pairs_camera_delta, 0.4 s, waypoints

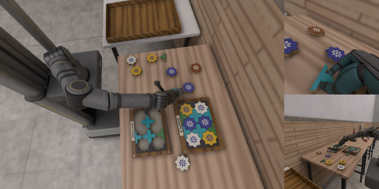R 175 -15 779, 0 -3 100, 98 -20 0, 6, tips 13 26 104, 13 52 105, 6 37 60. Base. Camera 1586, -8 -40 -91

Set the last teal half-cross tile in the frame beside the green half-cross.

position x=-8 y=-5 z=-36 rotation rx=+0.4 ry=+1.9 rz=+4.2 grip=-6 thumb thumb_x=+2 thumb_y=+18 thumb_z=-6 index index_x=+3 index_y=-18 index_z=-6 middle middle_x=+0 middle_y=+0 middle_z=-3
